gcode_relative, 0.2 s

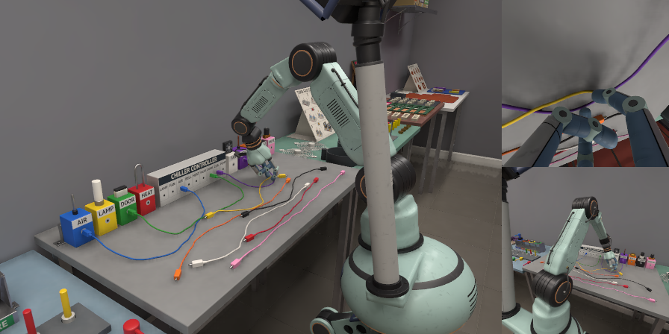R 433 -182 838, -16 -39 -91, -35 -84 42, 28, tips 0 28 102, 16 9 146, -16 9 146. Base. Camera -253 933 1354, 53 -77 -34, -82 -57 1

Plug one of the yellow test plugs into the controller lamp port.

G91 G1 X-0.8 Y-5.9 Z16.5 A0.0 B0.0 C-1.7 S28.1
